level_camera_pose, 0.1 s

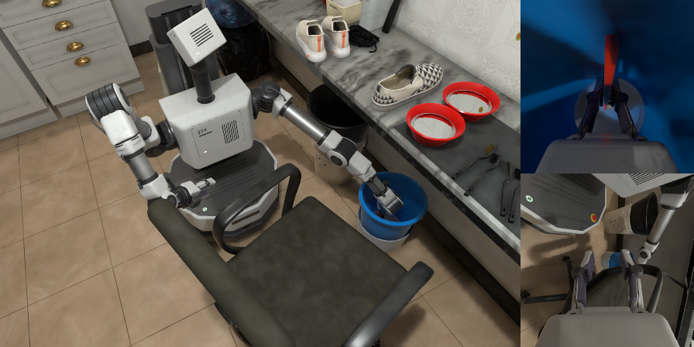R -258 963 744, 43 59 68, 54 -77 33, 43. L 467 1432 963, 6 81 59, 100 -1 -9, 9. Camera 1576, -6 77 64, 100 8 0
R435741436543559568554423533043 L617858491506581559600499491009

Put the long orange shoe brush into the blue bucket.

L617858491506581559600499491040
